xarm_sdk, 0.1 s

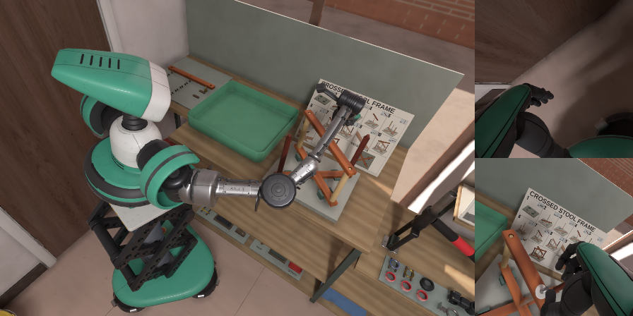R 612 -374 1159, -2 15 -99, 99 16 1, 21, tips 16 21 106, 17 71 108, 7 43 74, -10 41 65, -22 39 58. L -5 334 321, 5 -47 -88, 40 -80 45, 96, tips 15 12 123, 21 -106 124, 4 -106 125, -13 -107 122, -28 -104 102. Base. Camera -183 -679 1829, 48 46 -75, 74 -67 6
right.set_servo_cartesian([612.2, -374.1, 1159.1, 179.6, -8.6, 99.0])
right.set_gripper_position(188)
right.move_thumb(16.3, 21.2, 106.5)
right.move_index(16.7, 71.5, 107.8)
right.move_middle(6.7, 43.2, 74.2)
right.move_ring(-10.3, 40.9, 65.0)
right.move_little(-21.8, 39.5, 58.4)
left.set_servo_cartesian([-4.9, 333.8, 321.0, 153.1, 8.4, 22.4])
left.set_gripper_position(850)
left.move_thumb(15.1, 12.0, 123.1)
left.move_index(21.1, -105.7, 124.2)
left.move_middle(4.0, -106.2, 125.3)
left.move_ring(-12.5, -106.9, 121.5)
left.move_little(-28.1, -104.4, 102.2)
base.move(0.0, 0.0, 0.0)

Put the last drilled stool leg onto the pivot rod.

right.set_servo_cartesian([635.1, -332.2, 1163.1, 170.4, -10.0, 91.0])
right.set_gripper_position(180)
right.move_thumb(16.2, 22.4, 106.5)
right.move_index(16.6, 71.6, 107.2)
right.move_middle(6.7, 43.3, 74.4)
right.move_ring(-10.3, 39.9, 65.8)
right.move_little(-20.8, 39.5, 59.4)
left.set_servo_cartesian([-4.8, 333.9, 321.0, 153.1, 8.4, 22.4])
